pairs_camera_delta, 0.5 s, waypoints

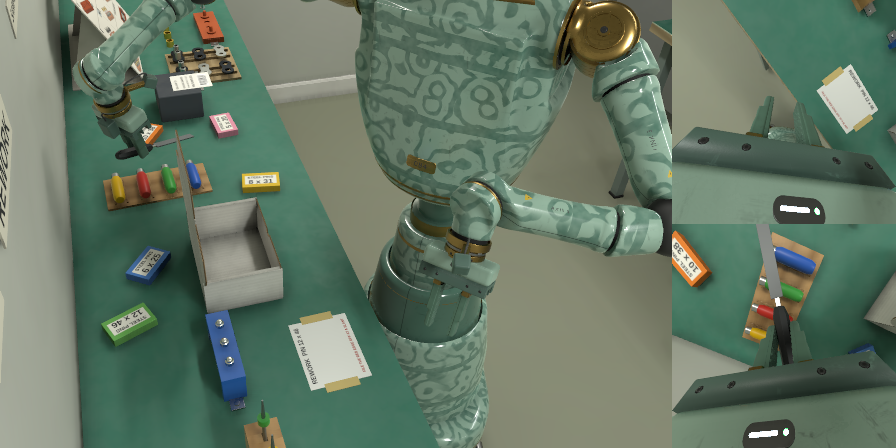R -418 -158 1467, 13 60 79, 81 40 -43, 18. L 168 158 1109, -24 92 32, -85 -36 39, 29. Base. Camera 984, 3 -76 -65

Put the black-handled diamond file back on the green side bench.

R: position x=+0 y=+0 z=+0 rotation rx=-0.1 ry=+0.0 rz=+0.1 grip=-18 | L: position x=+1 y=+0 z=+0 | base forward=-3 left=-14 turn_left=+3.5
